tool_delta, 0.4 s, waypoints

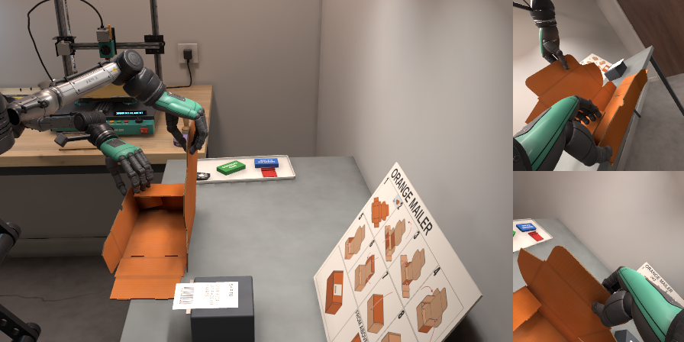R -145 473 1176, 11 99 -1, 97 -11 21, 0, tips 14 38 122, 19 51 124, 3 48 124, -13 46 121, -28 61 108. L -314 633 1291, 32 90 -29, -65 43 62, 56, tips 15 -11 124, 21 -82 125, 4 -82 125, -13 -83 121, -28 -85 109. Base. Camera 1571, 0 41 91, 100 1 0

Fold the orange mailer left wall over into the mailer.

R498500507501500501500t498530485i501491496m502490494r502493496l501501500 L485493528466500499490t500499500i500500500m499500500r500499500 B500500500
